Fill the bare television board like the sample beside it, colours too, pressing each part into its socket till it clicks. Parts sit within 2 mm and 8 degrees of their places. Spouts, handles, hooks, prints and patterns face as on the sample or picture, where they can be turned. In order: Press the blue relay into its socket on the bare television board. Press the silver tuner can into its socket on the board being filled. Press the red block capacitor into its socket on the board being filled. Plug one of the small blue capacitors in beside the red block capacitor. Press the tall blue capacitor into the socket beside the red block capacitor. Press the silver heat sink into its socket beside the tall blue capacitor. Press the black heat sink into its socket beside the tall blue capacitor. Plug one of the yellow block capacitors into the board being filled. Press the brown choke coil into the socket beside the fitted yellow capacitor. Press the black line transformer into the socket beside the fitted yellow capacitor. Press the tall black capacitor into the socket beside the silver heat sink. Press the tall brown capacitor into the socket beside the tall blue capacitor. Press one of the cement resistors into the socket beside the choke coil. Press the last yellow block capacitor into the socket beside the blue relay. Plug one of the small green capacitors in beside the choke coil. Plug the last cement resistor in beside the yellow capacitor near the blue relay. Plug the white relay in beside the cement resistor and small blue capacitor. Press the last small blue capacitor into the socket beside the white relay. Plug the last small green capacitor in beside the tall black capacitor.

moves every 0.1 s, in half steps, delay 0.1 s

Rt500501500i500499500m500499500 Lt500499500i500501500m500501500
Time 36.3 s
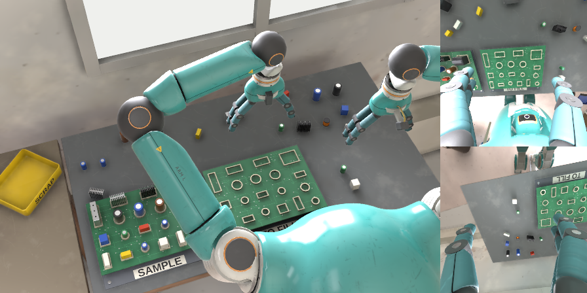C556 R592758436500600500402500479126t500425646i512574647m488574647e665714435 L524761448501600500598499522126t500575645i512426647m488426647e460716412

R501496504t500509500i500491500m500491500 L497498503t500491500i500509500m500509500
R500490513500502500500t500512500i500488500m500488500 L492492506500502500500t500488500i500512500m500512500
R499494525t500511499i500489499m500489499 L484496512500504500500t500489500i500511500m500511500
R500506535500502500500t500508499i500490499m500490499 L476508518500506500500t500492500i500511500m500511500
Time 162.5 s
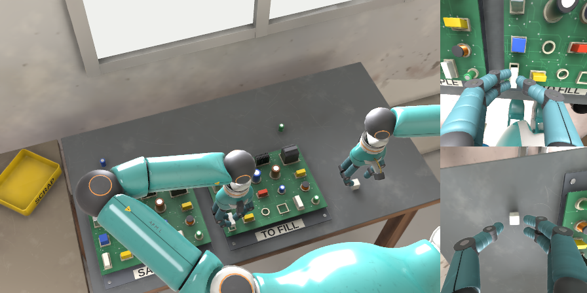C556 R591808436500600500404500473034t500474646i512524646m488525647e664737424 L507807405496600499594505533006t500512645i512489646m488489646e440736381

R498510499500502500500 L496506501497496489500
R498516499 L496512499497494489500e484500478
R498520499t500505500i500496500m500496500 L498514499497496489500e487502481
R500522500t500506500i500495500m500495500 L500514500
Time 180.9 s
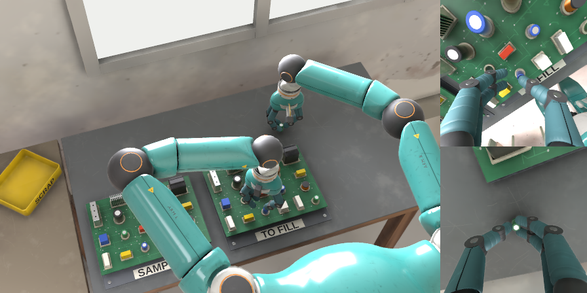C556 R544815483500600500400500492004t500490645i512511646m488511646e604749439 L526806416502600500590498457019t500518646i512482647m488482647e453738396

L496476501t500523502i500491500m500490500
R499490498 L482462511t500509498m500492500
R499474498 L459458525t500496497
R493458488 L438464538t500492498
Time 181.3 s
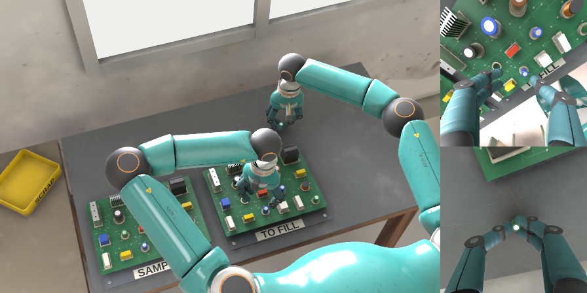C556 R544813483500600500400500492004t500490645i512511646m488511646e604748439 L521800418500600500590500457044t500535647i512474647m488474647e451735393

R484446468 L424470546t500494499
R476446447 L416476550t500497499e463494457
R470452433499500502500 L414480551e470492462
R467464423 L413482553
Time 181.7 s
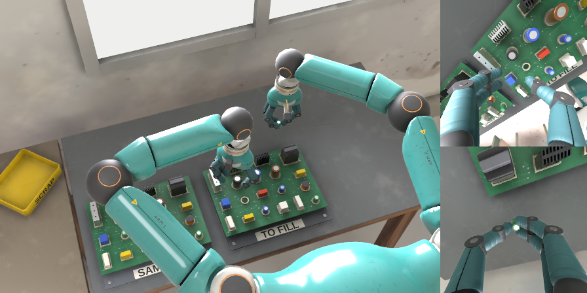C556 R539802473499600500400499492004t500490645i512511646m488511646e606741439 L504794429501600500590499457038t500529646i512473647m488473647e443734384

R463472420499500502500 L412486555
R462480418e494474492 L413488553
R463484416499500502500 L413488553
R463488416 L416490552
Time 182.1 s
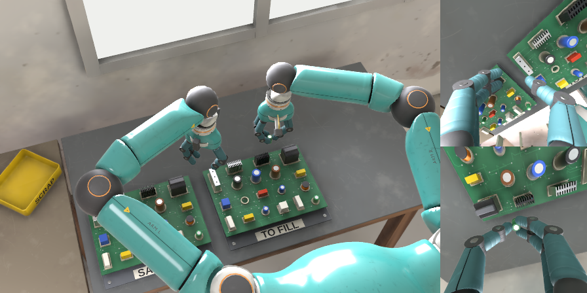C556 R531796455498600500400498492004t500490645i512511646m488511646e605735437 L485791440500600500590499457038t500528646i512473647m488473647e440735380

R463492416 L420492549500500500500
R463496416499500502500 L434492541
R463500416e471490491 L452494529
R463510416e468488488 L471496519
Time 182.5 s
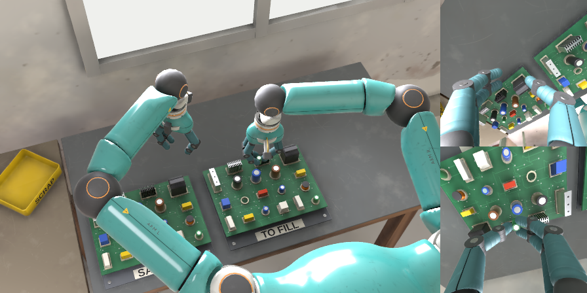C556 R524795437497600500400497492004t500490645i512511646m488511646e600733436 L470789449501600500590499457038t500528646i512473647m488473647e439736381

R463520420498500501500
R468532432497500503500
R478540454i500497499
R490540476499500502500
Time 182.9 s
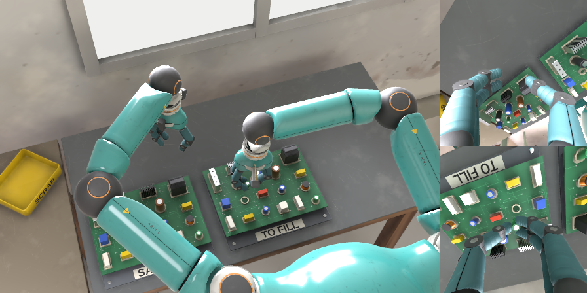C556 R517802423496600500400496492004t500490645i512511646m488511646e593734434 L469789450500600500590499457038t500528646i512473647m488473647e440736381

R497530491
R500518500
R500508500
R500502500
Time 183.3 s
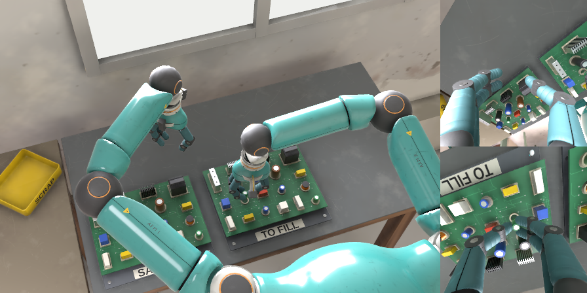C556 R517806421496600500400496492004t500490645i512511646m488511646e592737435 L469789450500600500590500457038t500528646i512473647m488473647e440736381

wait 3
Rt500504498
R501500498
hold
Rt500505498m500494498
Rt500506498i500496499
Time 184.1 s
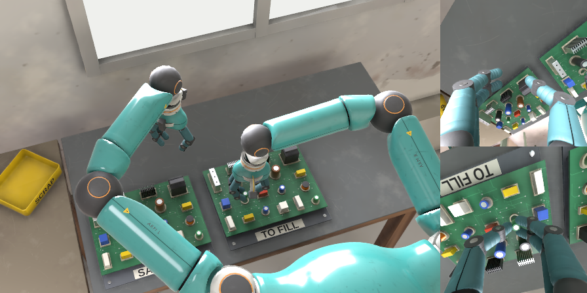C556 R517806421495600499400495492004t500490644i512511646m488511646e592737435 L469789450500600500590500457038t500528646i512473647m488473647e440736381

hold
Rm500494497
R500504500
R501508498501500498500t500504498i500497499m500495498
R501512498501500496500
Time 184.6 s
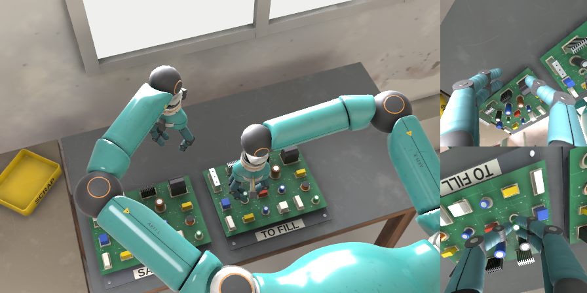C556 R517807421496600499400496492004t500490645i512511646m488511646e592737435 L469789450500600500590500457038t500528646i512473647m488473647e440736381

R500514500i500498499
R500514500
R500514500t500504499m500496499
R500510500t500501500i500499500m500499500
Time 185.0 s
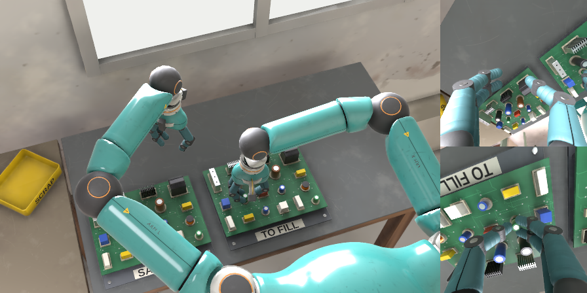C556 R517809421497600500400497492004t500490645i512511646m488511646e591739435 L469789450500600500590500457038t500528646i512473647m488473647e440736381

R500506500t500499500i500501500m500501500
R500504500t500498500i500502500m500502500
Rt500497500i500504500m500503500
R498502499t500496500i500504500m500504500
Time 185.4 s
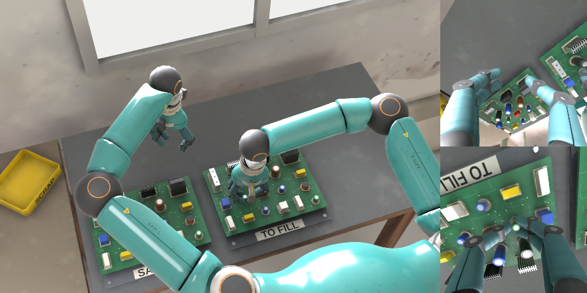C556 R517810421497600500400497492008t500488645i512512646m488513646e591739435 L469789450500600500590500457038t500528646i512473647m488473647e440736381

R498498499i500504500
R498488499t500497500
R499480502t500499501i500501501
R499476502t500503499i500498500m500498500e501482496
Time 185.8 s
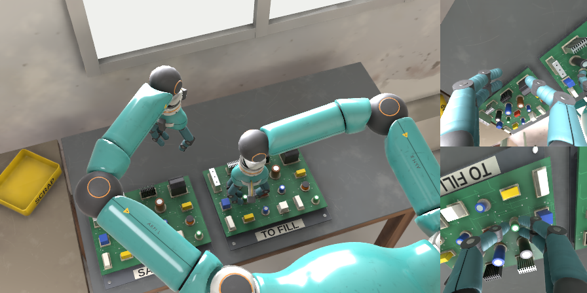C556 R517809421497600500400497492015t500484645i512516646m488516646e591738434 L469789450500600500590500457038t500528646i512473647m488473647e440736381

R500476500t500501500i500498500e501482496
R496484499501498498500t500504499i500497499e495486494
R492496498501494498500t500508497i500494498m500494498e489496495
R490500499501492498500t500501500i500499500m500499500e485502495
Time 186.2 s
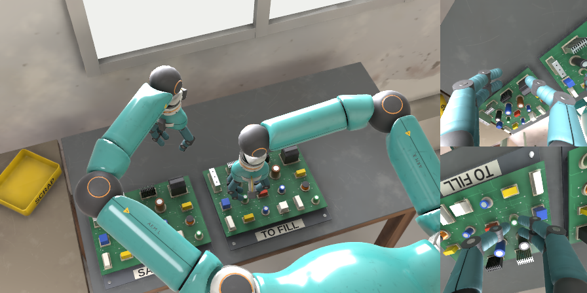C556 R516805421498600500400498491010t500487645i512514646m488514646e590735433 L469789450500600500590500457038t500528646i512473647m488473647e440737381

R490500499501494498500t500496502i500501501m500501501
R488500498499494498500t500495502
R488502498499494498500
R490502499501494498500
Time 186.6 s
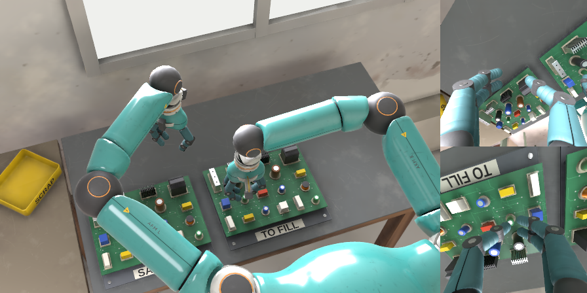C556 R514805421499600500401499486011t500486645i512513646m488514646e587736432 L469789450500600500590500457038t500528646i512473647m488473647e440736381

R494508498501494498500
R498518499
R500526500500498500500
R500528500
